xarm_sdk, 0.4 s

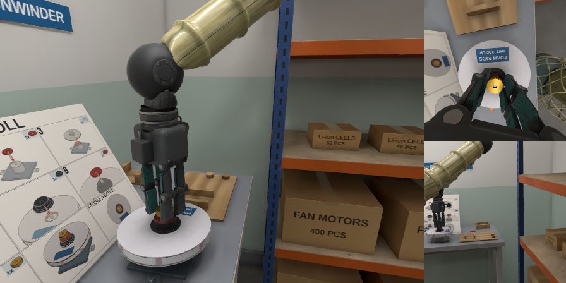R 625 -15 108, -1 -1 -100, -100 -7 1, 30. Base. Camera 275 220 347, 67 -69 -28, -72 -70 0
arm.set_servo_cartesian([625.1, -14.9, 108.3, 179.6, -0.3, -85.8])
arm.set_gripper_position(228)
base.move(0.0, 0.0, 0.0)

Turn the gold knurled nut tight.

arm.set_servo_cartesian([626.2, -13.0, 108.1, 179.9, -0.4, -135.9])
arm.set_gripper_position(141)
